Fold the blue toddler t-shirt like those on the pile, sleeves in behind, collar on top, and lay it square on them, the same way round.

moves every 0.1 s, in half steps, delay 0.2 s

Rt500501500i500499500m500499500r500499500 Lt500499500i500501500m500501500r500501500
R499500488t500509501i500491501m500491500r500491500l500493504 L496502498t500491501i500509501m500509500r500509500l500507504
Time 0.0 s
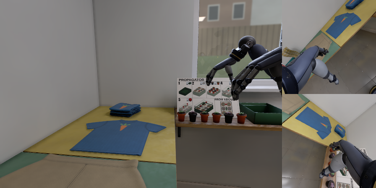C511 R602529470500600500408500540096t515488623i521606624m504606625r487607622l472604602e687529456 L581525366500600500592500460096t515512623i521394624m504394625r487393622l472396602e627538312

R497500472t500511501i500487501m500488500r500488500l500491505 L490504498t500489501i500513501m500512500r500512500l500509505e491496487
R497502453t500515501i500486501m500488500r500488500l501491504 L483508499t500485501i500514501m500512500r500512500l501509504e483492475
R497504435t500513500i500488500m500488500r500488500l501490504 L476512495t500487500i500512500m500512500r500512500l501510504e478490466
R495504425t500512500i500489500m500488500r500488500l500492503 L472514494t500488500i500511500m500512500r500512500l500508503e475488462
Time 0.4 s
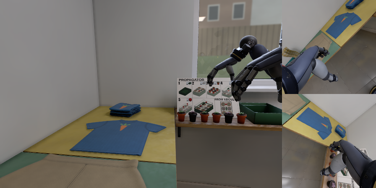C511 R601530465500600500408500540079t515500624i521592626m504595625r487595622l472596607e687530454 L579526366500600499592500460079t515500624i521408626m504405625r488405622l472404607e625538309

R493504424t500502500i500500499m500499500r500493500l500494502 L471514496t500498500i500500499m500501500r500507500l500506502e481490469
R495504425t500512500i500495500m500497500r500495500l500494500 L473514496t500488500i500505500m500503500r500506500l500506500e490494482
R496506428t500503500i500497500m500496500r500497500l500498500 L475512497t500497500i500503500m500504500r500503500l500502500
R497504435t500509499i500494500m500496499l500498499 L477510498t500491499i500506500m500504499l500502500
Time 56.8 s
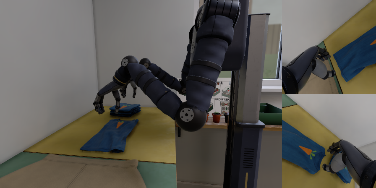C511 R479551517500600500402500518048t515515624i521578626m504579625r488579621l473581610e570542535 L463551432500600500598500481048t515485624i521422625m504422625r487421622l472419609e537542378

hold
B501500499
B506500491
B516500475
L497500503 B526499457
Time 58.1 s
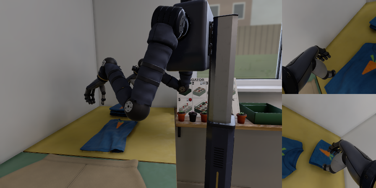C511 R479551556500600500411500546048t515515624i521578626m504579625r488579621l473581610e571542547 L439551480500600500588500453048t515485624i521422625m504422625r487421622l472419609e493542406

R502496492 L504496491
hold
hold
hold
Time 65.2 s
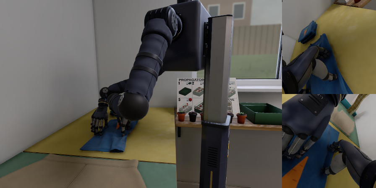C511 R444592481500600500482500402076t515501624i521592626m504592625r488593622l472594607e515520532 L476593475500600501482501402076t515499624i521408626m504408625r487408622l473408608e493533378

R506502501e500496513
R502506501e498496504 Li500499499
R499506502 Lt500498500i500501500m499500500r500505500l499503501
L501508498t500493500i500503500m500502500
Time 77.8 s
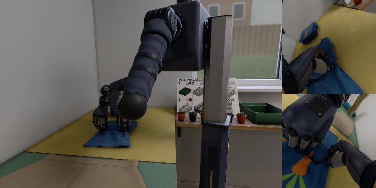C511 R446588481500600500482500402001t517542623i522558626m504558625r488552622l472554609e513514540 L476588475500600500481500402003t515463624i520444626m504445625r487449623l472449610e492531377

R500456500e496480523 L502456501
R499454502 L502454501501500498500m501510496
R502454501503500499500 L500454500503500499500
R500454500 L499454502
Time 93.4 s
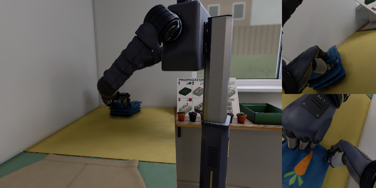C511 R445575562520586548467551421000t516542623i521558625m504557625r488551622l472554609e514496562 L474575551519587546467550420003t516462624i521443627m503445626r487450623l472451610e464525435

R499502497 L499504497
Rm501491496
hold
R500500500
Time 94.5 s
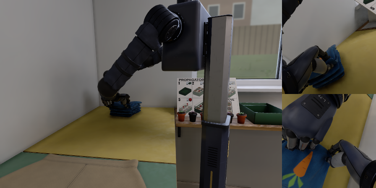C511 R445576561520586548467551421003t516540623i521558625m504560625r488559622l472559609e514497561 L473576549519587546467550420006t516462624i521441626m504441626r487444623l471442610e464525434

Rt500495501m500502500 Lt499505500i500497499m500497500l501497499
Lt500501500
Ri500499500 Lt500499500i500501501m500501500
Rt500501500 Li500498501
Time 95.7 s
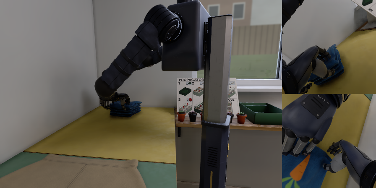C511 R443574557520586548467551421045t515517624i521577625m504577625r488578622l472579609e512496559 L471574545519587546467550420045t515483624i521423625m504423625r488423622l472421609e461524429

R493488486 L495488487
R493484481 L493482481
R493478477497500501500 L490476478498500499500
R492472474 L491472476497500501500
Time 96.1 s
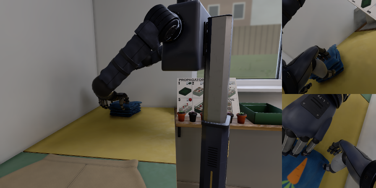C511 R441572553520586548467551421045t515516624i521577625m504577625r488578622l472579609e511495558 L470572542519587546467550420046t515484624i521423625m504423625r488422622l472420609e459523425

R493468477 L493468477
R494466480497500501500 L495468478
R497466483 L498466481498500499500
R499464484 L499464482497500501500e473468481
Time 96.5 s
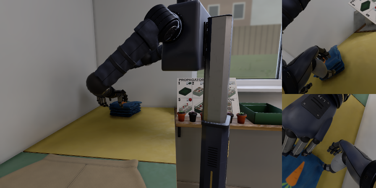C511 R440567549519586547467550420045t515516624i521577625m504577625r488578622l472579609e510493558 L468567537518587545467549419046t515484624i521423625m504423625r488422622l472420609e456519421

R499462484498500499500 L497462483497502501500e473464483
R499462484497500501500 L497462483e479468484
R499462484 L500462485498500499500e482472485
R500460487e498478508 L501460487497500501500
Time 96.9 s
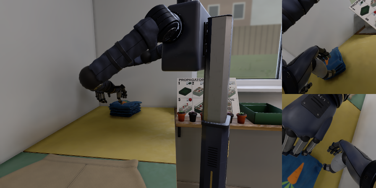C511 R439558545519587545467549419045t515516624i521577625m504577625r488578622l472579609e510489560 L467558533518588544466547419046t515484624i521423625m504423625r488422622l472420609e450511415

R503458488498500499500e499474511 L502458490
R504462491 L502462490
R502466495497500501500 L503468493497500501500
R502474496 L502474496
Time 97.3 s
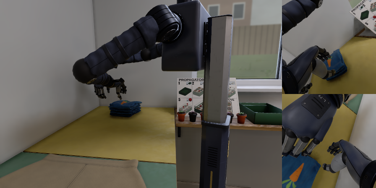C511 R439549542518588544467548419045t515516624i521577625m504577625r488578622l472579609e510485563 L468550530518589543466546418046t515484624i521423625m504423625r488422622l472420609e446505412

R502482496 L503482499
R503492499 L503492499
hold
hold
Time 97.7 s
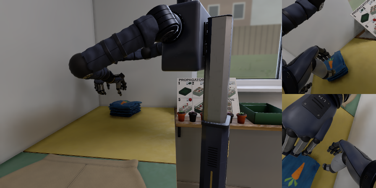C511 R440545541518588543467547418045t515516624i521577625m504577625r488578622l472579609e511483564 L468545529517589542466545418046t515484624i521423625m504423625r488422622l472420609e445502412

R501498498498502499500t500498500i500502500m500502500r500502500l500502500 L503498493498498499500t500501500i500499500m500499500r500499500l500499500
R504496495497504501500t500490500i500510500m500510500r500510500l500510500 L505498485498496499500t500509500i500491500m500491500r500490500l500490500
R508494493496506505500t500482500i500518500m500518500r500517500l501514498 L506496477497494501500t500518500i500483500m500482500r500483500l500484497
R512492492493508506500t500476499i500520500m500523500r500521500l501517495 L510494469495492502500t500522500i500480501m500478501r500479500l500481494
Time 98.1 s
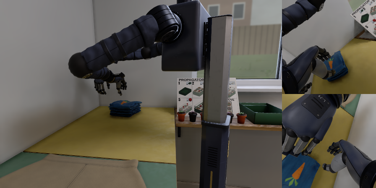C511 R440544541518589542466546418048t515515624i521578625m504578625r488579622l472581610e511483564 L468545528517589541467545417047t515484624i521422625m504422625r488422622l472419610e444501410

R513488491491508505500t500481499i500519499m500519500r500520499l501512495 L511494461492490503500t500520498i500480498m500480499r500480500l501489495
R514488489491510505500t500488498m500512500r500512499l500508496 L513494457490488502500t500512498i500489498m500488499
R515488487491510505500t500496499l499507497 L514492456491488500500l500494497
R514488489490510507500 L514492456491488500500
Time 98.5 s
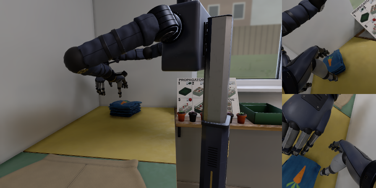C511 R442542538517591537459540418096t515490624i521604625m504603625r488604622l473600605e515484569 L470544521513591538472540413096t515508624i521398625m504397626r488396622l472400605e443495404

R514486489490510507500 L512494455491488500500l499496498
R515486487490510507500 L514492456492488503500
R515488487489510506500 L514492456492488503500
R514488489489510504500 L514492456490488502500
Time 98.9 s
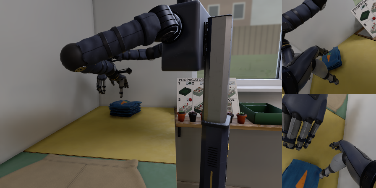C511 R445540536516594530452534419096t515488623i521606624m504606625r488606621l472603603e519485573 L472542512510594534479535409096t515512623i521397625m504394625r488393622l472396603e445495397

R514488489491510505500 L512494455491488500500
R514488489490510507500 L511494457493488501500
R517488488490510507500 L514494456492488503500
R517488488491510505500 L514492456490488502500
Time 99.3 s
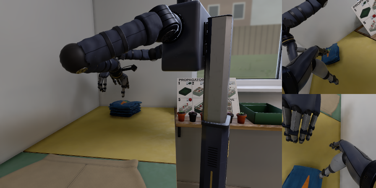C511 R448537533513597521444525421096t515488623i521606624m504606625r488606621l472603603e525486577 L475541501505596528488529405096t515512623i521397625m504394625r488393622l472395602e449496386

R514488489491510505500 L511494461491488500500
R510490492491508505500 L509496467493490501500
R507494494494506504500 L507496475495494502500
R504496495 L506496483497496501500
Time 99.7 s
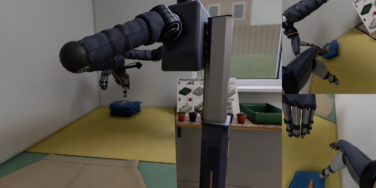C511 R451535530510599513438517424096t515488623i521606624m504606625r488606621l472603603e529487581 L478539492502597523497523403096t515512623i521397625m504394625r488393622l472395602e452495380

R503498497497502501500
Re503494503
L500500500
hold
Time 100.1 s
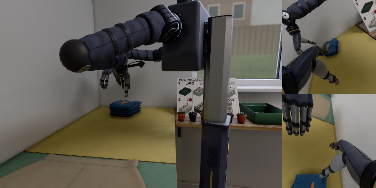C511 R452534529509599510435514425096t515488623i521606624m504606625r488606621l472603603e531487581 L479539488500598521499521402096t515512623i521397625m504394625r488393622l472395602e453495378

hold
hold
hold
hold
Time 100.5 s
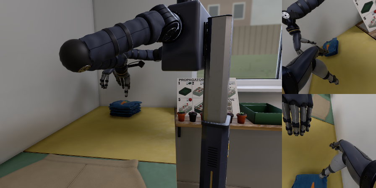C511 R452534529509599510435514425096t515488623i521606624m504606625r488606621l472603603e531487582 L479539488500598521499521402096t515512623i521397625m504394625r488393622l472395602e453495378

L500500500
hold
hold
hold
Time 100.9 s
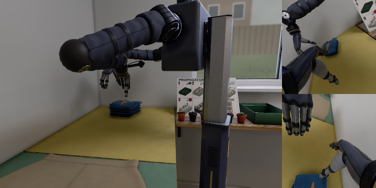C511 R452534529509599510435514425096t515488623i521606624m504606625r488606621l472603603e531487582 L479539488500598521499521402096t515512623i521397625m504394625r488393622l472395602e453495378

hold
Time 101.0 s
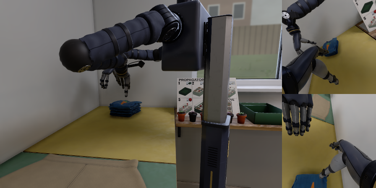C511 R452534529509599510435514425096t515488623i521606624m504606625r488606621l472603603e531487582 L479539488500598521499521402096t515512623i521397625m504394625r488393622l472395602e453495378

hold
hold
hold
hold
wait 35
done
